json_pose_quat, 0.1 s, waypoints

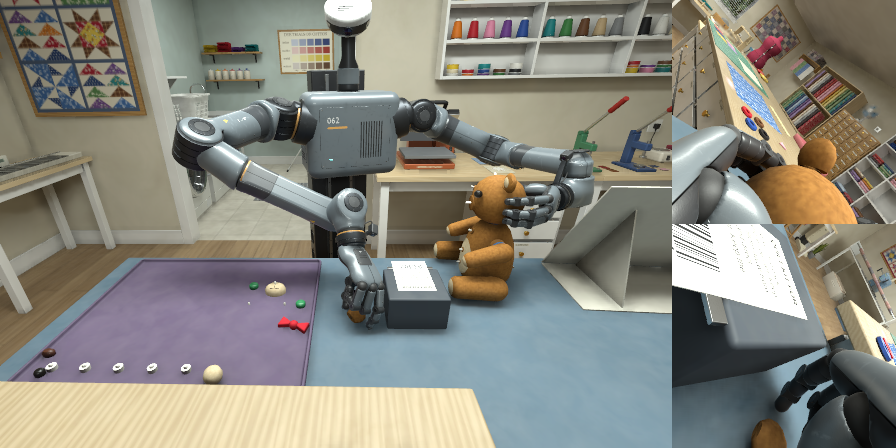R 554 -128 20, 12 -31 -94, 95 30 2, 36, tips 17 11 123, 27 83 125, 6 44 75, -13 40 66. L 502 228 215, -38 -92 -1, -92 38 2, 96, tips 16 20 119, 28 -93 126, 6 -98 126, -17 -92 122. Base. Camera 1067 -293 469, -88 22 -42, 24 97 -2
{"right": {"position": [0.554, -0.128, 0.020], "rotation": [0.143, 0.584, 0.793, -0.093], "gripper": 0.036, "thumb": [0.017, 0.011, 0.123], "index": [0.027, 0.083, 0.125], "middle": [0.006, 0.044, 0.075], "ring": [-0.013, 0.040, 0.066]}, "left": {"position": [0.502, 0.228, 0.215], "rotation": [0.588, 0.402, -0.588, 0.384], "gripper": 0.096, "thumb": [0.016, 0.020, 0.119], "index": [0.028, -0.093, 0.126], "middle": [0.006, -0.098, 0.126], "ring": [-0.017, -0.092, 0.122]}, "base": [0.000, 0.000, 0.000]}

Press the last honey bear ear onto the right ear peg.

{"right": {"rotation": [0.139, 0.590, 0.790, -0.096], "gripper": 0.029, "thumb": [0.017, 0.016, 0.123], "index": [0.027, 0.078, 0.125], "ring": [-0.013, 0.040, 0.067]}, "left": {"position": [0.502, 0.227, 0.215], "rotation": [0.588, 0.400, -0.589, 0.384], "gripper": 0.084, "thumb": [0.017, -0.016, 0.126], "index": [0.027, -0.064, 0.124], "middle": [0.005, -0.083, 0.126], "ring": [-0.020, -0.087, 0.122]}}
